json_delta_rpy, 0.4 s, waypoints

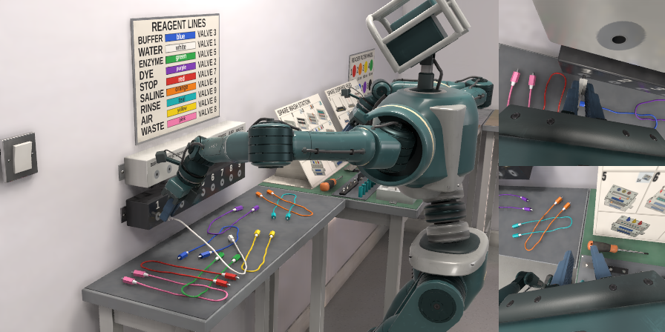R 368 -396 1038, 54 20 -82, 34 -94 0, 30. L 575 325 969, 53 0 -85, 2 -100 1, 12. Base. Camera -284 1601 1516, 43 -86 -26, -90 -45 1

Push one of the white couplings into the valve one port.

{"right": {"position": {"x": 0.3, "y": 0.0, "z": 0.1}}, "left": {"position": {"x": 11.8, "y": 0.3, "z": 2.1}, "rotation": {"roll": 0.0, "pitch": -0.5, "yaw": 0.1}, "grip": 0.00}, "base": {"forward": -0.6, "left": -0.2, "turn_left": 0.0}}
